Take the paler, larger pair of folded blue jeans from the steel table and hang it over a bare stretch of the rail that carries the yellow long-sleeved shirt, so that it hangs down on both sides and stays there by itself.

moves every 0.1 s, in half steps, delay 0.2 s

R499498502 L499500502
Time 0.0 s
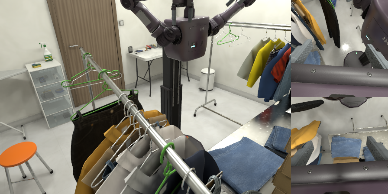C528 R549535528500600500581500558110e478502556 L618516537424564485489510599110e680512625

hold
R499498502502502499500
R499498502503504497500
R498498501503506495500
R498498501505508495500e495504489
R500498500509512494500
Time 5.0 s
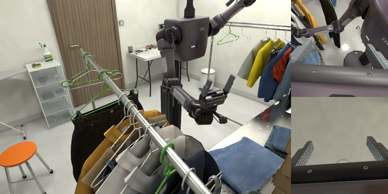C528 R567578418515405474591503541110e532622518 L618516537424564485489510599110e680512625

R460614459548524441500
R457574479532516433500
R451554495517514433500
R450548507505514434500
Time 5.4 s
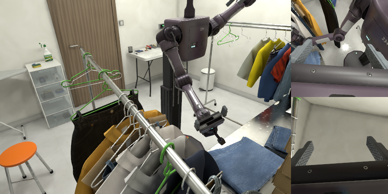C528 R557608406473425439588456515110e553620523 L619516537424564485489510599110e680512625

R454546515500512438500
R467546517499512442500e545450473
R478546516499514444500
R485542514500514448500
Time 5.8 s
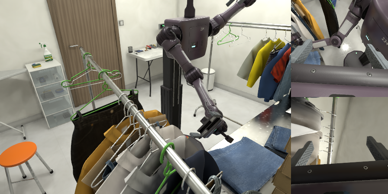C528 R548620407437450441559419507110e568611522 L619516537424564485489510599110e680512625

R486546508505514449500
R484550500513514447500
R479558493520512445500
R479568491526510443500e505446459
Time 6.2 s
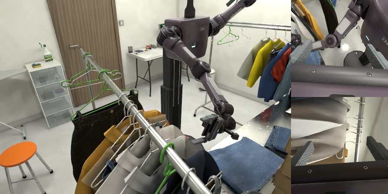C528 R546630409418480447523403501110e576601518 L619516537424564485489510599110e680512625

R483578492531506440500e499448459
R491580498533504439500
R502576506531502440500
R516570512527500441500
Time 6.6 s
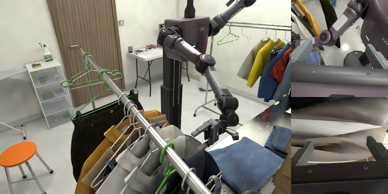C528 R543646407416528453479404480110e580589511 L619516537424564485489510599110e680512625

R529562517524498444500
R541554520522498444500
R550546524520500445500
R559536526517500448500
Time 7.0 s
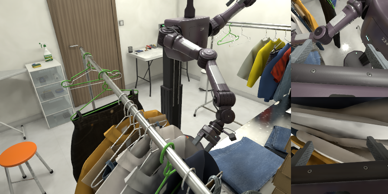C528 R548661409438569463442427463110e580580506 L619516537424564485489510599110e680512625

R563526524513498449500
R566516523512498451500
R571508524510500454500
R570500522508500454500
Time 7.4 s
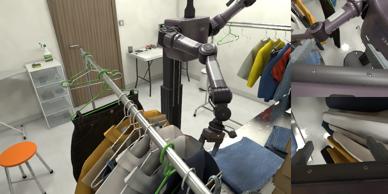C528 R562669414470591472420460455110e579572502 L619516537424564485489510599110e680512625

R568494521509500456500
R565488518508500461500
R562484516505500464500
R556480516504502468500
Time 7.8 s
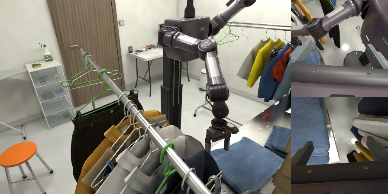C528 R578669418502598479412492454110e578566500 L619516537424564485489510599110e680512625

R552480515504502470500
R545478513503500474500
R538480510502500479500
R533482508501500481500
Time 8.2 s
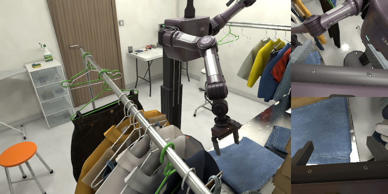C528 R590665421525595481412515455110e577562499 L619516537424564485489510599110e680512625

R525484508502502483500
R519486507501502487500
R512490505500500492500
R507494504
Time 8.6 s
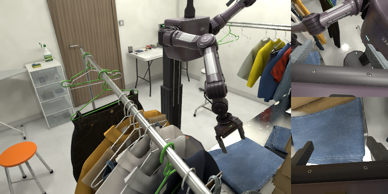C528 R597661422538591482414527456110e576559498 L619516537424564485489510599110e680512625

hold
hold
hold
hold
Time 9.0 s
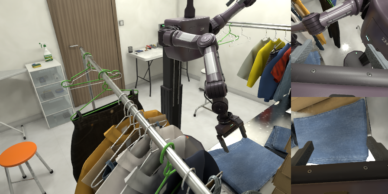C528 R599661422540590482415529455110e576559498 L619516537424564485489510599110e680512625

R497498503
R495496504
hold
hold
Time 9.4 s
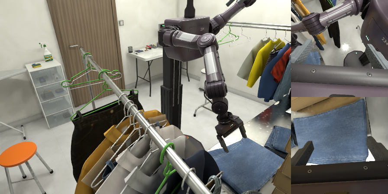C528 R598661422540590482415529455110e576559498 L619516537424564485489510599110e680512625

R499498504
R499502504 L497504503
R499512502e492520494 L497514503e499512496
R499528502e492534494 L499528502e497528497
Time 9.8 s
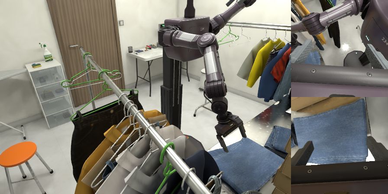C528 R598660422540590482415529455110e577558498 L619516537424564485489510599110e680512625

R499540502e492546494 L499540502e498540494
R498548501e492554494 L499548502e501544496
R499550502e492556494 L499552502e501544498
R499544502e495550495 L497546503e499540496
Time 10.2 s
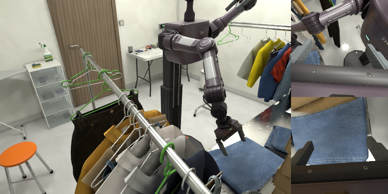C528 R598668422540590482415529455110e576564498 L619524537424564485489510599110e680518625

R499538502e495546495 L497538503e498538494
R497540505e495548495 L497540503e498538494
R497538503e495548497 L497540503e499538496
R499536502e495546497 L499538502e499536496
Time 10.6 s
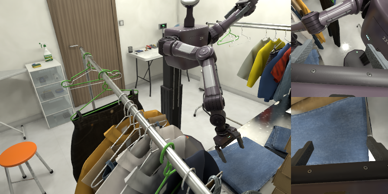C528 R598678422540590482415529455110e576574498 L619534537424564485489510599110e681527626

R501536502e495544495 L499536502e499536496
R499536502e495544495 L499536502e498536494
R499534502e495544497 L497536503e498536494
R499528502e497538497 L497530503e496534495
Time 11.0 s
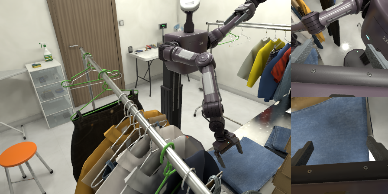C528 R598687422540590482415529455110e576583498 L619543537424564485489510599110e681536626

R499518502e498530499 L497520503e494526493
R499506502
L499500502
hold
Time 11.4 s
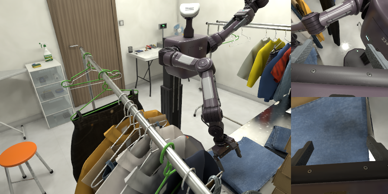C528 R598693422540590482415529455110e576590498 L618548537424564485489509599110e680544625

hold
hold
R491516498501498498493e485524492
R484534496501496498490e478546487
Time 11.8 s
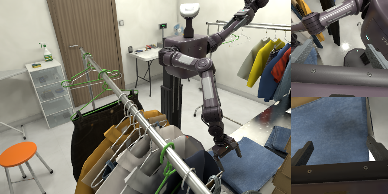C528 R598693422540590482415529455110e576590498 L619548537424564485489510599110e680544625

R483548498e478556489
R492552500500498500500e479556493
R494548502e480550495
R499536502
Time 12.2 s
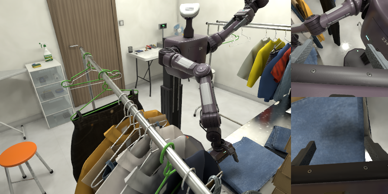C528 R596701421541590484416530454100e574597496 L619548537424564485489510599110e680544625

R499518502
hold
hold
hold
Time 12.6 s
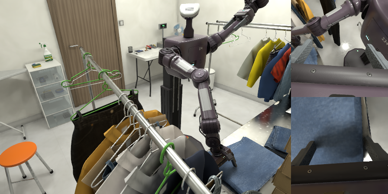C528 R596708421541590484416530454100e571605496 L619548537424564485489510599110e680544625

hold
R499500502
R499506502
R499510502
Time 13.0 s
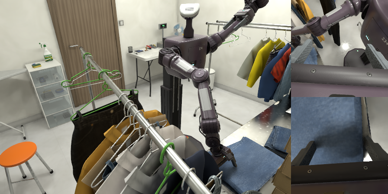C528 R596707421541590484416530454100e571605496 L619548537424564485489510599110e680544625

R499510502
R499510502
R499498502
hold
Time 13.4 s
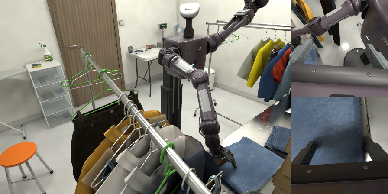C528 R596709421541590484416530454100e570606496 L619548537424564485489510599110e680544625

hold
hold
hold
hold
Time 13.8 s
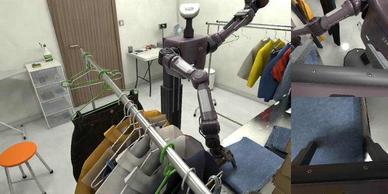C528 R596709421541590484416530454100e570606496 L619548537424564485489510599110e680544625

R504498505499500498492
R506498507501500498485
R508498508501498498500
R506500507501500498477
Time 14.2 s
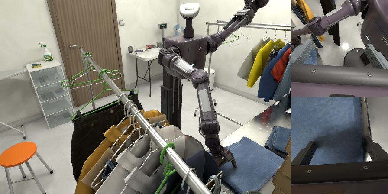C528 R596709421542589484417531454100e570606496 L619548537424564485489510599110e680544625

R508500508501500496500
R506500507503500495490
R506500507503500495500
R504500507503500495492
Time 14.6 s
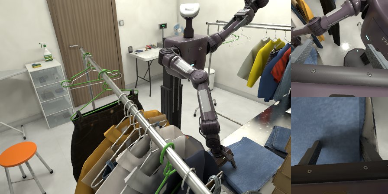C528 R598709423544588485418533454071e570606496 L619548537424564485489510599110e680544625

R506500509503500495500
R508500508504500493492
R508500508506500492500
R508502508506500492492
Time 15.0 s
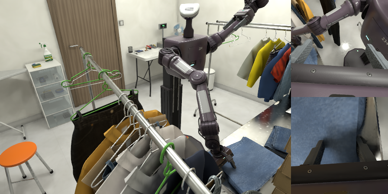C528 R599709423548587487419537455057e568607495 L618548537424564485489510599110e680544625

R509502510506500490500
R509502510505500488490
R506500509502500493490
R502498508501498498490
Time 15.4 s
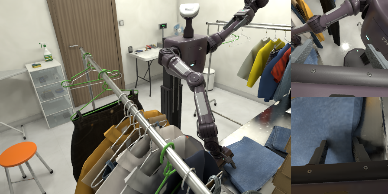C528 R601709424553584490422545457043e564608493 L618548537424564485489510599110e680544625

R502496506500498500490
R500498506501500502490
R499498504501500502490
R497500505501500502490
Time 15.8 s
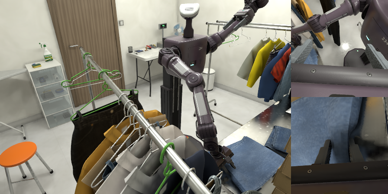C528 R601708424555583491423547456030e563609492 L619548538424564485489510599110e680544625

R497500503500500500490
R497500503501500502490
R497502503501500502490
R497504503499500502490
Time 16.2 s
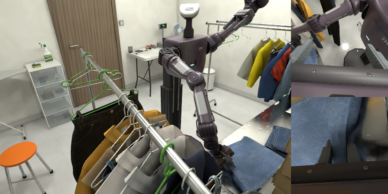C528 R602706424556582492423548457025e564608492 L619548538424564485489510599110e680544625

R495504504499500502490
R495504504501500502490
hold
hold
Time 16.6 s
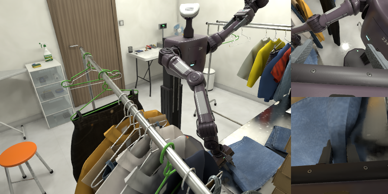C528 R602706425556583492423547457024e564607493 L619548538424564485489510599110e680544625

hold
E496498
E476491
E448480
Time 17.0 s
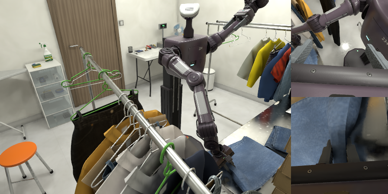C528 R602706425556583492423548457024e564607492 L619548537424564485489510599110e680544625

E423471
E416469
E431474
hold
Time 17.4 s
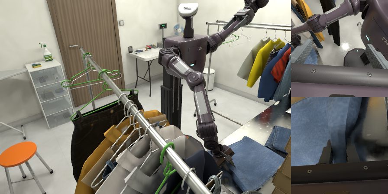C528 R602706425556583492423548457024e564607492 L619548537424564485489510599110e680544625

hold
hold
hold
hold
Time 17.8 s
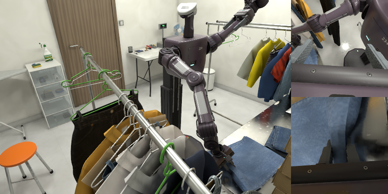C528 R602706425556583492423548457024e564607492 L619548538424564485489510599110e680544625

hold
hold
R495502504 L498498501
R495494504e500500503 L498490501e499488496
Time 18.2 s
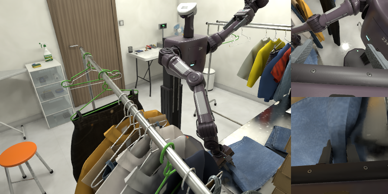C528 R602706425556583492423548457024e564607492 L619548537424564485489510599110e680544625

R497484503e498488501 L498478501e499476496
R497472503498500501500e494476499 L497468503e500466497
R494458502e496464498 L495458504e497458497
R497446503e500456500 L495448504e496452495
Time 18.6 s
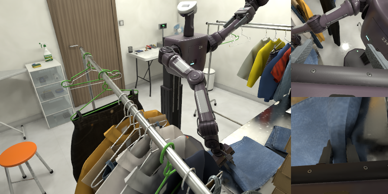C528 R602704425555583492423547457023e565606493 L619545537424564485489510599110e680542625

R500442503e499456498 L498446504e495452494
R500448503e495460497 L498454504e498456494
R497452503e492462496 L498460504e499458496
R497452503e492462496 L498460501e499456496
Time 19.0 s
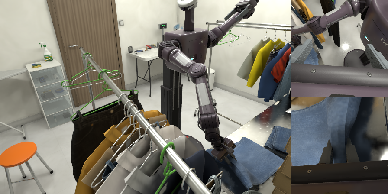C528 R602693425555583491423547457022e566596493 L619534537424564485489510599110e680532625

R498452504e492464496 L498458501e499456496
R498456504e490466498 L498460504e499458496
R498456504e489466496 L497460505e499460496
R498456504e489466496 L498462504e499460496
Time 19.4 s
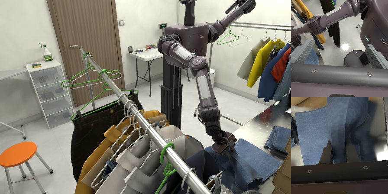C528 R601684424555583491423546457022e566586493 L619525537424564485489510599110e680523625

R500454503e492466496 L498462504e499458496
R498452504e492464496 L498458504e498458494
R499456506e492466496 L498460504e499460496
R499458506e490468498 L498462504e499460496
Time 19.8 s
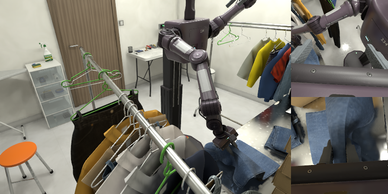C528 R601675424555583491423546457022e566577493 L619516537424564485489510599110e680514625

R499456506502500499500e490468498 L498460504e499458496
R498454504e489466496 L498460504e501458494
R498456504e489466496 L498462504e501458494
R498462504e486470496 L498468504e502460496
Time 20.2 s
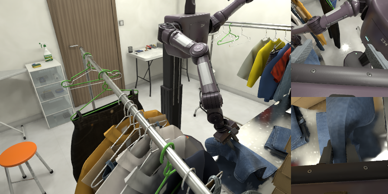C528 R602666424555583491423546457022e566569493 L619508537424564485489510599110e680505625

R498472504e485480494 L498478504e502470496
R497484505e486496496 L498490504e502484496
Re489504496 L498496504
hold
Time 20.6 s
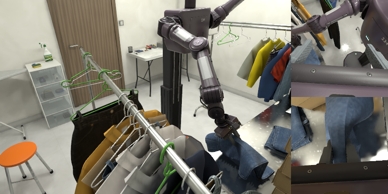C528 R601661424555583491423546457022e565562493 L619502537424564485489509599110e680498625

hold
hold
hold
hold
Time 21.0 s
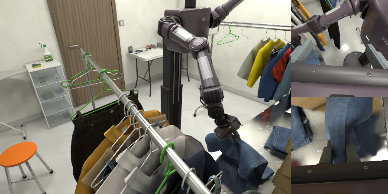C528 R601661424555583492423547457022e565561493 L619502537424564485489509599110e680497625

hold
hold
hold
hold
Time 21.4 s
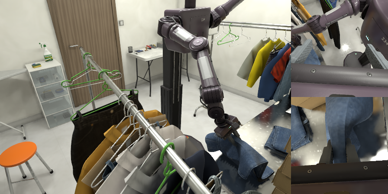C528 R601661424555583492423547457022e565561493 L619502537424564485489510599110e680497625

hold
hold
hold
hold
